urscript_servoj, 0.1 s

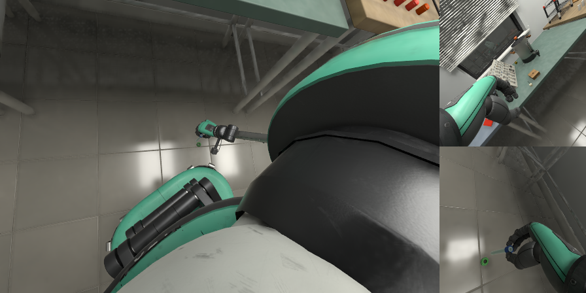R joints 8 40 -34 68 -164 -3 -164, 324 -328 179, -3 -4 -100, 94 35 -4, 7, tips 15 34 124, 24 59 125, 7 55 125, -10 43 56, -22 42 51. L joints 118 51 -21 82 97 -109 -13, 558 302 1062, 17 -20 -97, -61 75 -26, 20, tips 15 -30 124, 24 -64 126, 7 -64 125, -10 -40 66, -21 -39 59. Torso joints 25. Base. Head -42 56. Camera 238 -48 984, -3 -37 -93, -59 -74 32
servoj([0.1388, 0.7026, -0.5877, 1.1864, -2.8703, -0.0491, -2.8549]) # right
rq_move(235) # right
set_thumb([0.015, 0.034, 0.124]) # right
set_index([0.024, 0.059, 0.125]) # right
set_middle([0.007, 0.055, 0.125]) # right
set_ring([-0.010, 0.043, 0.056]) # right
set_little([-0.022, 0.042, 0.051]) # right
servoj([2.0650, 0.8859, -0.3658, 1.4238, 1.6846, -1.8954, -0.2328]) # left
rq_move(203) # left
set_thumb([0.015, -0.030, 0.124]) # left
set_index([0.024, -0.064, 0.126]) # left
set_middle([0.007, -0.064, 0.125]) # left
set_ring([-0.010, -0.040, 0.066]) # left
set_little([-0.021, -0.039, 0.059]) # left
set_torso([0.025])
set_base([0.000, 0.000, 0.0000])
set_head([-0.7322, 0.9761])

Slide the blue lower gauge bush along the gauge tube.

servoj([0.1646, 0.6709, -0.6130, 1.0970, -2.8785, -0.0912, -2.8620]) # right
rq_move(255) # right
set_thumb([0.018, 0.053, 0.117]) # right
set_index([0.021, 0.043, 0.118]) # right
set_middle([0.006, 0.051, 0.123]) # right
servoj([2.0634, 0.8862, -0.3658, 1.4242, 1.6847, -1.8947, -0.2332]) # left
set_index([0.024, -0.064, 0.125]) # left
set_middle([0.007, -0.065, 0.125]) # left
set_little([-0.022, -0.039, 0.058]) # left
set_base([0.000, 0.000, 0.0002])
set_head([-0.7302, 0.9751])
